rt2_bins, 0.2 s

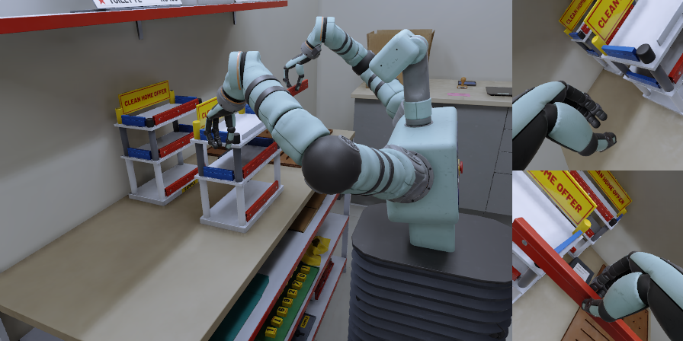R 457 -165 1237, -1 0 -100, 100 0 -1, 6, tips 13 30 104, 17 48 105, 3 49 105. L 457 313 1203, 0 0 -100, -97 26 0, 18, tips 13 -24 104, 17 -55 105, 3 -54 105. Base. Camera 7 1041 1507, 41 -82 -40, -90 -43 -5

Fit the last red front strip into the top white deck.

0 132 167 134 128 128 128 255 128 128 128 128 127 128 128 128 128 128 128 128 128 128 128 199 128 128 128 128 128 128 128 128 128 128 128 128
